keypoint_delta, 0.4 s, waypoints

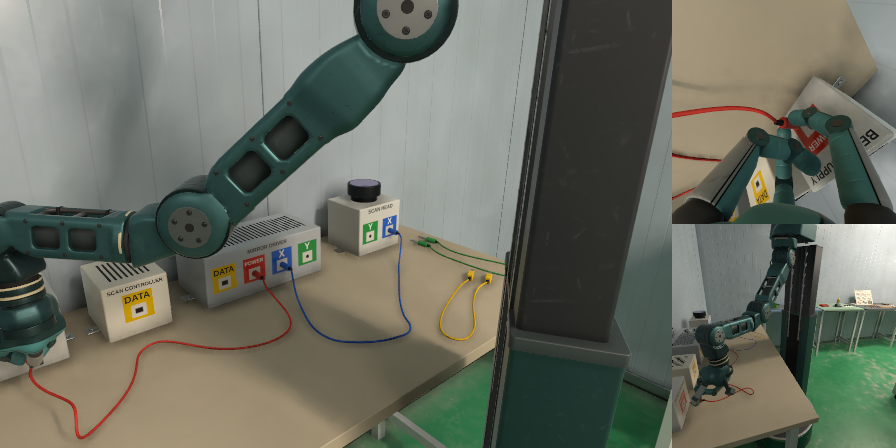R -474 452 640, -34 85 40, -56 -52 64, 21, tips 0 29 104, 13 7 150, -10 6 149. Base. Camera 1324, 0 33 94, 100 0 0

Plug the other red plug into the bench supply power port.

R490500512490493509507508491i486492492m518490487 B500500500
